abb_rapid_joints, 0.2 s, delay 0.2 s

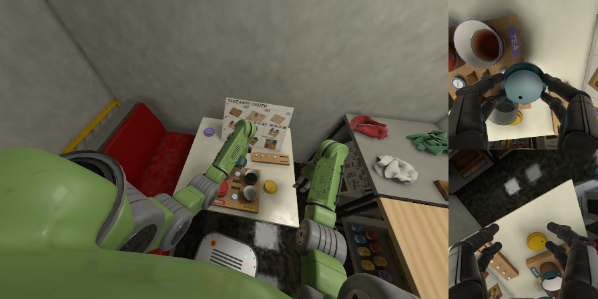R joints 6 -9 65 48 133 130 -34, 516 -245 154, 0 0 -100, -95 32 0, 79, tips 19 -48 146, 18 48 147, -18 48 147, -18 -48 147. L joints -14 14 26 65 131 132 -37, 548 84 125, 0 1 -100, 100 -4 0, 60, tips 19 37 146, 18 -39 147, -18 -38 147, -18 40 147. Torso joints 768. Base. Camera 103 23 854, 54 19 -82, 33 -95 0
T_ROB_R: MoveAbsJ [6.2,-9.3,64.5,48.1,133.2,129.7,-34.1], vmax, fine, tool0;
T_ROB_R: g_MoveTo 79.5;
T_ROB_R: Set_thumb [18.5,-47.6,146.5];
T_ROB_R: Set_index [18.4,47.9,146.6];
T_ROB_R: Set_middle [-18.4,47.8,146.6];
T_ROB_R: Set_ring [-18.4,-47.8,146.8];
T_ROB_L: MoveAbsJ [-13.8,13.9,25.7,65.3,131.1,132.3,-36.9], vmax, fine, tool0;
T_ROB_L: g_MoveTo 59.8;
T_ROB_L: Set_thumb [19.0,37.1,146.5];
T_ROB_L: Set_index [18.4,-38.7,146.6];
T_ROB_L: Set_middle [-18.4,-38.4,146.6];
T_ROB_L: Set_ring [-18.4,40.4,146.7];
Set_torso [768.2];
Set_base [0.0,0.0,0.0];

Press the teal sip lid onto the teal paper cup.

T_ROB_R: g_MoveTo 79.9;
T_ROB_R: Set_thumb [18.5,-47.2,146.5];
T_ROB_R: Set_index [18.4,48.2,146.6];
T_ROB_R: Set_middle [-18.4,48.4,146.6];
T_ROB_R: Set_ring [-18.4,-48.2,146.8];
T_ROB_L: MoveAbsJ [-20.0,8.5,34.0,65.2,127.8,137.6,-65.5], vmax, fine, tool0;
T_ROB_L: g_MoveTo 45.3;
T_ROB_L: Set_thumb [18.8,24.7,144.3];
T_ROB_L: Set_index [18.4,-17.7,142.6];
T_ROB_L: Set_middle [-18.4,-17.4,142.6];
T_ROB_L: Set_ring [-18.4,17.5,142.7];
Set_base [0.1,-0.1,0.0];
